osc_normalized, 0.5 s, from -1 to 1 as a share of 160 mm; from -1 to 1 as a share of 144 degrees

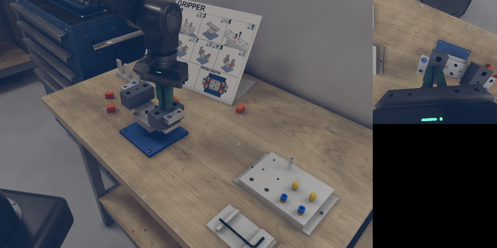R 448 -277 944, 0 0 -100, 24 97 0, 8. Base. Camera -166 -437 1386, 77 13 -63, 16 -99 -1

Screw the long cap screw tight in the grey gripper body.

[0.005, 0.001, 0.000, 0.000, 0.000, -0.013, 0.59, 0.000, 0.000, 0.000]
